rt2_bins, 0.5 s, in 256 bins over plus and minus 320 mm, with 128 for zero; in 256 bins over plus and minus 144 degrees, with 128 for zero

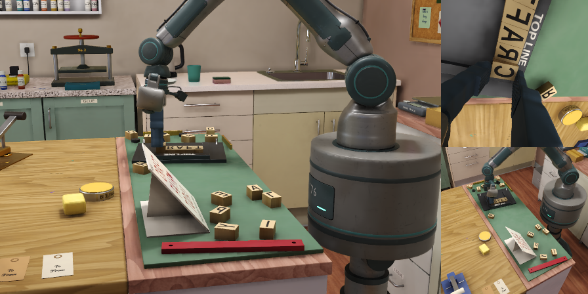R 552 -219 63, 5 19 -98, 23 95 20, 38. Base. Camera 817 1267 429, -28 -93 -24, -96 29 0

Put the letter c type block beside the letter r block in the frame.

0 128 129 126 128 128 128 163 128 128 128
